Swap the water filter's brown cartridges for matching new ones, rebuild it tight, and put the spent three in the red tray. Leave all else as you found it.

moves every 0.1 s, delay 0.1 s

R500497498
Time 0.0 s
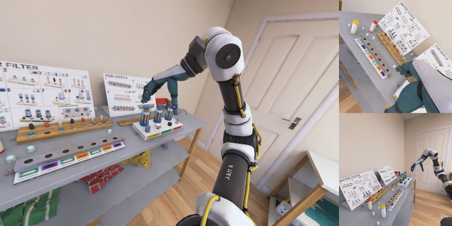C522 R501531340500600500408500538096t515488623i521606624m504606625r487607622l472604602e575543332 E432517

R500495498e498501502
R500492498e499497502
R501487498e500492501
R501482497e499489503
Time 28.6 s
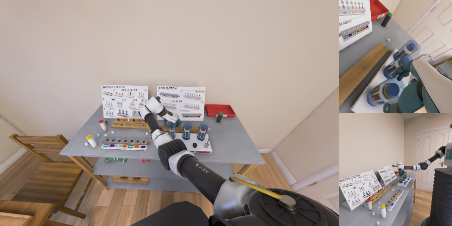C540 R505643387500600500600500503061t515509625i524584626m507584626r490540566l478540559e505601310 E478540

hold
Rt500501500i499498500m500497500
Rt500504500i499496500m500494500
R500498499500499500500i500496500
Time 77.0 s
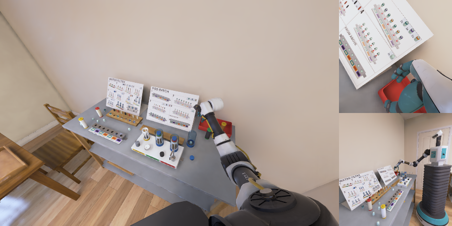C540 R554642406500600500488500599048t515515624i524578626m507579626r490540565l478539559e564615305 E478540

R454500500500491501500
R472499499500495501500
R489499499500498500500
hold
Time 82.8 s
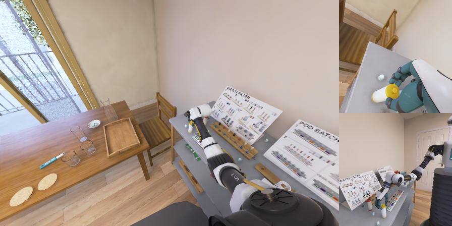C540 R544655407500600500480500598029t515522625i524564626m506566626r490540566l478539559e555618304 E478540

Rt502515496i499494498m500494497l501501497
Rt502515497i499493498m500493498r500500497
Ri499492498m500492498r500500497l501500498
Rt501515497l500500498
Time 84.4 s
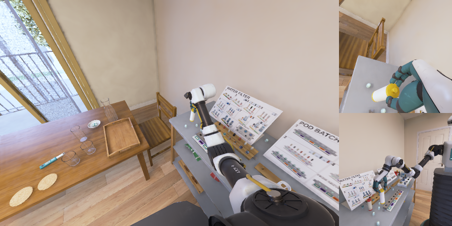C540 R543619407500600500488500599027t515524625i524564625m506565625r490542556l478542551e554609314 E478540

hold
hold
hold
hold
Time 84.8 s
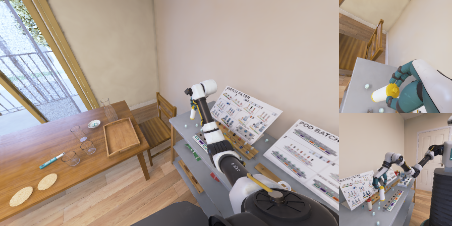C540 R544617407500600500488500599026t515524624i525564625m506566625r490542556l478542551e555608314 E478540

B499500495
B498499486
R499498498 B497499475
B497499465
B495499455
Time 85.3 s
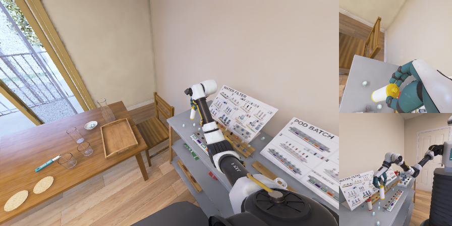C540 R544617406500600500488500599026t515524624i525564625m506566626r490542556l478542551e556608313 E478540

B494498445
B493498437
B493498430
B492498425
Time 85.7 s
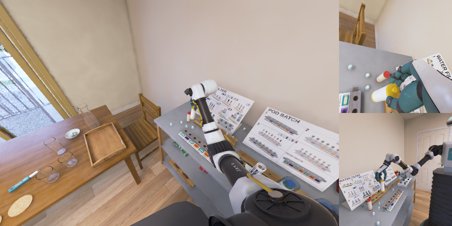C540 R544617406500600500488500599026t515524624i525564625m506566625r490542556l478542551e557608312 E478540

B491497421
B491497418
B491497414
B491498415
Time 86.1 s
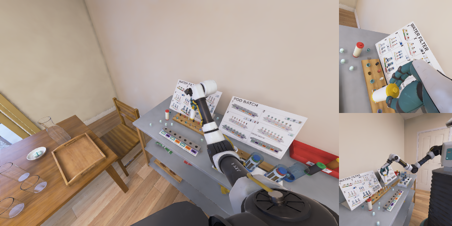C540 R543617407500600500488500599026t515524624i525564625m506566625r490542556l478542551e557608312 E478540

B490498415
B491498417
B491497420
B492497425
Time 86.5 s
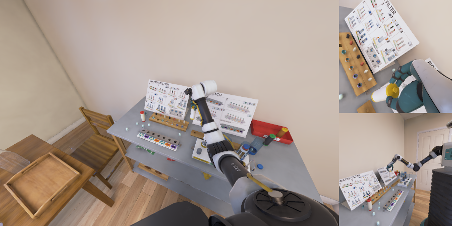C540 R543617407500600500488500599026t515524624i525564625m506566625r490542556l478542551e557608312 E478540

B492498431
B493498438
B494498446
B496499455
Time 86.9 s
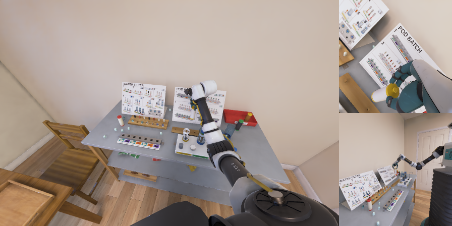C540 R543617407500600500488500599026t515524624i525564625m506566625r490542556l478542551e556608313 E478540

B497499466
B497499476
B498499486
hold
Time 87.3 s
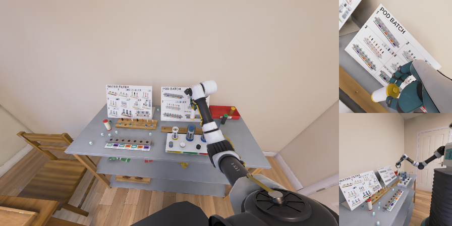C540 R543617407500600500488500599026t515524624i525564625m506566625r490542556l478542551e555608314 E478540

hold
hold
R493485495
R486473490
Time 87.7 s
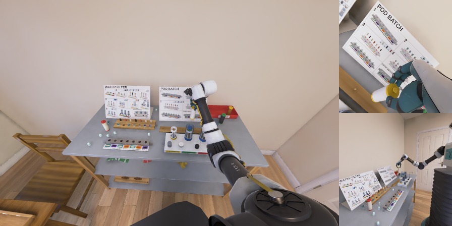C540 R543617407500600500488500599026t515524624i525564625m506566625r490542556l478542551e554608314 E478540

R471474482
R458486475t503520495i497490497
R448495470
R447497470
